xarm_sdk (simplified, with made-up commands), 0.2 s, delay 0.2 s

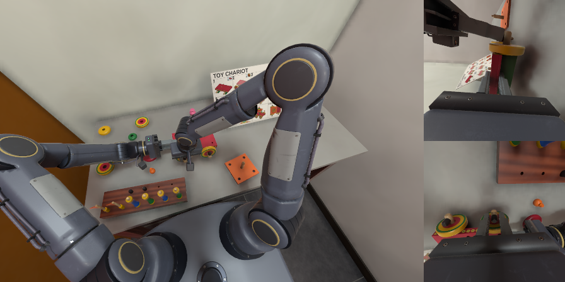R 381 -6 75, 16 15 -98, 0 99 15, 21. L 467 17 76, 0 -99 -15, 0 15 -99, 17. Base. Camera 42 -20 669, 54 -17 -82, -29 -96 0
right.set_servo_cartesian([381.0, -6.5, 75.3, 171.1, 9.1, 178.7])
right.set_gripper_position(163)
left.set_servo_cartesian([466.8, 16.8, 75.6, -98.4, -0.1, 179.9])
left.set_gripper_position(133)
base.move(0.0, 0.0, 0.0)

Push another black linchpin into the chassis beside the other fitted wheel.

right.set_servo_cartesian([380.9, -6.2, 77.2, 170.9, 8.9, 178.7])
right.set_gripper_position(200)
left.set_servo_cartesian([466.6, 16.7, 76.8, -98.0, -0.5, 180.0])
left.set_gripper_position(0)
base.move(0.1, -0.1, 0.0)
